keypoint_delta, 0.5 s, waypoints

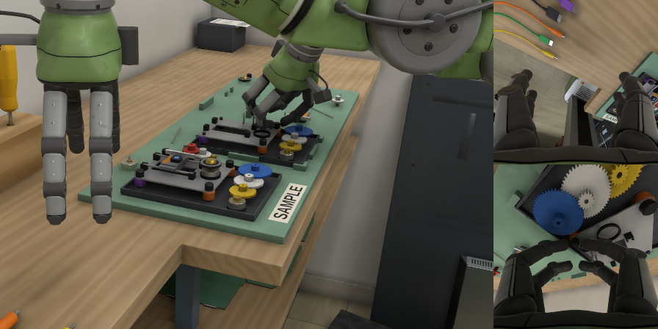R 60 334 970, -26 90 34, -79 0 -61, 17, tips 18 -17 131, 18 16 131, -18 12 131, -18 -13 131. L -136 232 498, 0 100 0, -15 0 99, 126, tips 18 74 147, 18 -74 147, -18 -74 147, -18 74 147. Base. Camera 374, 2 40 92, 100 -6 0

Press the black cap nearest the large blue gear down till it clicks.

R500496500496500498503500504t500503500i500497500m500502500r500499500 L500500500 B500500500
